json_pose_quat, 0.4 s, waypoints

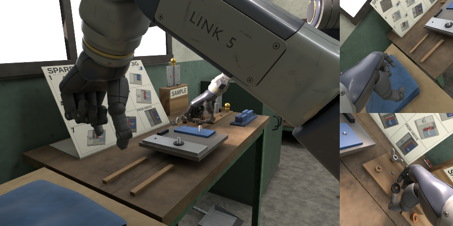R 473 -254 15, 0 0 -100, 99 11 0, 21, tips 17 22 106, 17 71 108, 6 44 74, -10 40 66, -21 39 60. L 452 343 172, 0 0 -100, -88 47 0, 41, tips 15 -9 117, 15 -85 118, 6 -44 74, -10 -40 66, -21 -39 59. Base. Camera 235 624 296, 37 -89 -25, -93 -38 -4
{"right": {"position": [0.473, -0.254, 0.015], "rotation": [0.000, -0.666, -0.746, 0.000], "gripper": 0.021, "thumb": [0.017, 0.022, 0.106], "index": [0.017, 0.071, 0.108], "middle": [0.006, 0.044, 0.074], "ring": [-0.010, 0.040, 0.066], "little": [-0.021, 0.039, 0.060]}, "left": {"position": [0.452, 0.343, 0.172], "rotation": [0.001, 0.516, -0.857, 0.000], "gripper": 0.041, "thumb": [0.015, -0.009, 0.117], "index": [0.015, -0.085, 0.118], "middle": [0.006, -0.044, 0.074], "ring": [-0.010, -0.040, 0.066], "little": [-0.021, -0.039, 0.059]}, "base": [0.000, 0.000, 0.000]}

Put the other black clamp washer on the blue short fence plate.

{"right": {"rotation": [0.000, -0.665, -0.747, 0.000], "gripper": 0.014, "thumb": [0.017, 0.026, 0.106], "index": [0.018, 0.063, 0.108], "ring": [-0.010, 0.040, 0.065], "little": [-0.021, 0.039, 0.059]}, "left": {"rotation": [0.001, 0.516, -0.857, 0.001], "index": [0.015, -0.084, 0.118], "little": [-0.022, -0.039, 0.059]}}
